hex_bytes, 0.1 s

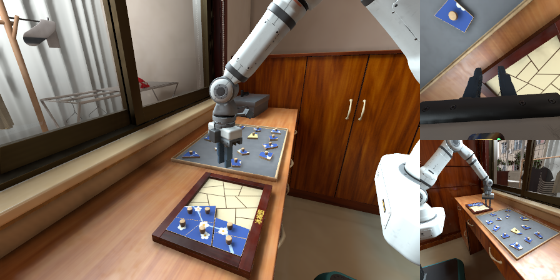R 37 301 564, -1 100 -1, 54 0 -84, 26. Camera 369, -1 37 93, 100 3 0

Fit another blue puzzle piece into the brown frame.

8BA6E07FF7FC816812C2C
